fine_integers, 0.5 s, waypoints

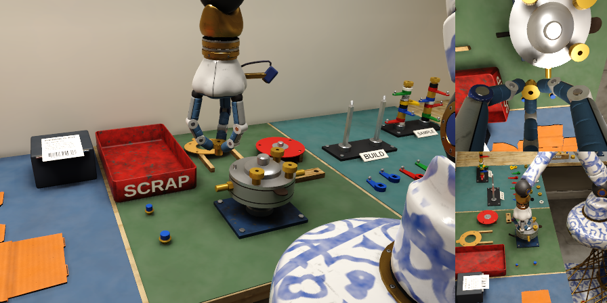R 483 20 145, 0 0 -100, -69 72 0, 18, tips 0 -18 146, 15 9 145, -15 8 146. Base. Camera -65 379 429, 75 -52 -42, -56 -83 3
48282,2011,14522,-11680,29154,13,1838,0,-1797,14599,1480,879,14532,-1453,757,14580,0,0,0

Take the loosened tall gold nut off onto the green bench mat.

49898,4938,11769,5683,30921,14,340,0,-479,13983,-210,-29,13555,146,-144,13581,-15,-12,0
